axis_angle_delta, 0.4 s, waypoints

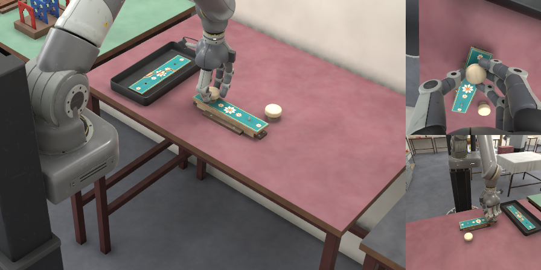R 637 83 867, 0 0 -100, 95 31 1, 41, tips 0 -27 175, 30 19 175, 0 37 179, -30 17 175. Base. Camera -556 -960 1988, 58 52 -63, 69 -73 3

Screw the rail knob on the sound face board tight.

position: 0.0 0.5 0.0; rotation: 0.00 0.01 -1.00 49.6; gripper: 2.6; thumb: 0.0 2.0 -0.7; index: 0.0 -0.3 -0.1; middle: 0.0 -2.7 -0.7; ring: 0.0 -0.1 0.0
base: 0.0 0.0 0.0
